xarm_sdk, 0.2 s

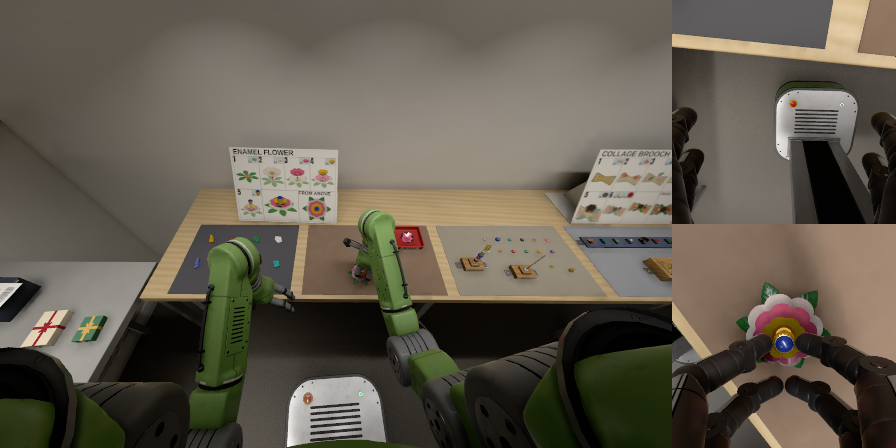R 463 -133 41, 0 0 -100, 87 -49 0, 17, tips 18 -16 147, 18 17 147, -18 8 144, -18 -9 144. L 343 182 104, 0 0 -100, 0 -100 0, 126, tips 18 74 147, 18 -74 147, -18 -74 147, -18 74 147. Base. Camera 108 -5 745, 63 -4 -78, -6 -100 0
right.set_servo_cartesian([462.7, -133.1, 40.6, 180.0, 0.3, 60.4])
right.set_gripper_position(114)
right.move_thumb(18.2, -15.9, 147.1)
right.move_index(18.4, 17.0, 146.5)
right.move_middle(-18.4, 8.0, 144.4)
right.move_ring(-18.4, -8.6, 144.2)
left.set_servo_cartesian([343.4, 181.8, 103.6, 180.0, 0.0, 0.0])
left.set_gripper_position(850)
left.move_thumb(18.4, 74.0, 146.6)
left.move_index(18.4, -74.1, 146.5)
left.move_middle(-18.4, -74.1, 146.5)
left.move_ring(-18.4, 74.1, 146.5)
base.move(0.0, 0.0, 0.0)

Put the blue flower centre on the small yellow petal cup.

right.set_servo_cartesian([462.7, -133.2, 40.3, 180.0, 0.3, 60.4])
right.set_gripper_position(159)
right.move_thumb(18.2, -19.2, 147.1)
right.move_index(18.4, 20.5, 146.5)
right.move_middle(-18.4, 11.4, 144.4)
right.move_ring(-18.4, -12.0, 144.2)
left.set_servo_cartesian([343.8, 182.0, 103.3, 180.0, 0.0, 0.0])
